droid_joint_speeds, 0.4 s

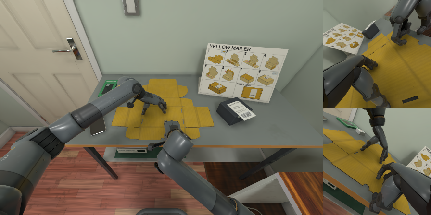R joints 2 17 -51 124 -23 -83 52, 447 -32 14, 15 2 -99, 99 1 15, 24, tips 17 18 107, 26 74 109, 6 44 75, -13 40 67. L joints 47 38 -47 89 80 -63 -37, 601 43 15, 4 -3 -100, -17 98 -3, 96, tips 16 13 122, 29 -106 123, 6 -109 124, -18 -107 121. Torso joints 620. Base. Head 0 47. Camera 126 0 555, 68 0 -73, 0 -100 0

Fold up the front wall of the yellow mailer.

[-0.02, 0.02, -0.01, -0.04, -0.01, 0.06, 0.02, 0.75, 0.000, 0.000, 0.000, 0.000, 0.000, 0.000, 0.000, 0.000, 0.000, 0.000, 0.000, 0.000, 0.00, -0.01, 0.00, -0.02, 0.00, 0.01, -0.01, 0.00, 0.005, 0.001, -0.001, 0.000, 0.000, 0.000, 0.000, 0.002, 0.001, 0.000, 0.000, 0.000, 0.000, 0.000, 0.000, 0.000, 0.00, 0.00]
